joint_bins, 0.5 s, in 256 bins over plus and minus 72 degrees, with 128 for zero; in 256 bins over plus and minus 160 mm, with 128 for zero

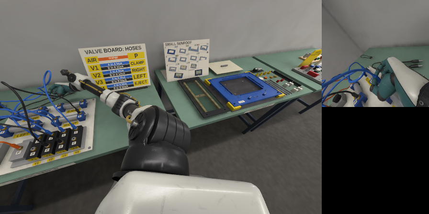R joints 39 41 59 84 -44 24, 667 -469 121, 56 76 -34, 81 -59 0, 1, tips 18 35 106, 19 57 108, 7 45 63, -11 43 56, -22 42 51. Torso joints 340. Base. Head -85 49. Camera 19 -83 577, 3 -65 -76, -100 -9 4

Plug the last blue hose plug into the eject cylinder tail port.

128 125 124 130 130 122 1 128 127 129 128 129 129 128 128 128 128 128 128 128 128 128 128 128 128 128 128 128
